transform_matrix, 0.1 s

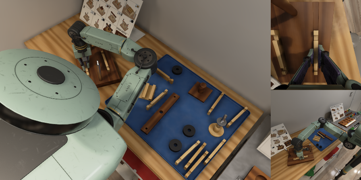R 484 434 54, 1 1 -100, -90 44 0, 11. Base. Camera 54 -348 1046, 42 39 -82, 70 -71 2
matrix: -0.445 -0.896 0.005 0.484 -0.896 0.445 0.007 0.434 -0.009 -0.001 -1.000 0.054; gripper: 0.011
base: 0.000 0.000 0.000

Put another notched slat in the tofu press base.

matrix: -0.445 -0.895 0.005 0.483 -0.895 0.445 0.009 0.434 -0.010 -0.001 -1.000 0.053; gripper: 0.023
